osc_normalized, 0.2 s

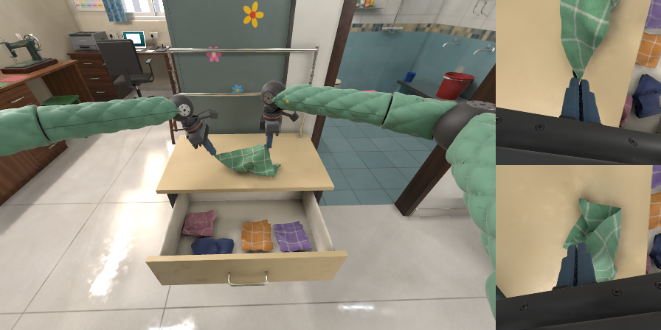R 844 -85 907, 0 1 -100, -100 -3 0, 2. L 805 143 900, 9 -41 -91, -100 -5 -7, 2. Base. Head 0 39. Camera 151 2 1370, 77 0 -64, 0 -100 0

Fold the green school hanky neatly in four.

[-0.068, -0.030, 0.172, 0.000, 0.000, 0.000, 0.98, -0.024, -0.018, 0.175, -0.027, 0.032, 0.003, 0.92, 0.000, 0.000, 0.000, 0.000, 0.000]
